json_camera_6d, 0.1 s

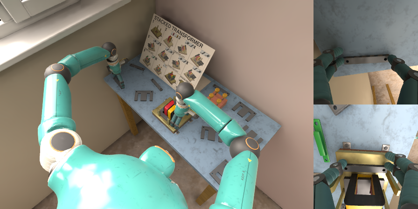R 122 74 976, 5 54 84, -65 65 -38, 77, tips 0 -48 146, 12 46 146, -12 47 146. L -221 -145 1169, 5 53 85, 48 73 -49, 90, tips 0 54 146, 12 -53 147, -12 -53 147. Base. Camera 916, -6 -54 -84
{"right": {"position": [0.122, 0.074, 0.976], "rotation": [0.756, 0.529, -0.386, -0.653, 0.653, -0.384], "gripper": 0.077, "thumb": [0.000, -0.048, 0.146], "index": [0.012, 0.046, 0.146], "middle": [-0.012, 0.047, 0.146]}, "left": {"position": [-0.221, -0.145, 1.169], "rotation": [0.875, -0.433, 0.217, 0.481, 0.728, -0.489], "gripper": 0.090, "thumb": [0.000, 0.054, 0.146], "index": [0.012, -0.053, 0.147], "middle": [-0.012, -0.053, 0.147]}, "base": [0.000, 0.000, 0.000]}

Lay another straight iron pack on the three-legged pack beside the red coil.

{"right": {"position": [0.122, 0.075, 0.976], "rotation": [0.756, 0.529, -0.386, -0.653, 0.653, -0.383], "gripper": 0.077, "thumb": [0.000, -0.048, 0.146], "index": [0.012, 0.047, 0.146], "middle": [-0.012, 0.047, 0.146]}, "left": {"position": [-0.222, -0.144, 1.169], "rotation": [0.875, -0.433, 0.217, 0.481, 0.728, -0.488], "gripper": 0.089, "thumb": [0.000, 0.051, 0.146], "index": [0.012, -0.051, 0.147], "middle": [-0.012, -0.051, 0.147]}, "base": [0.000, 0.000, 0.000]}
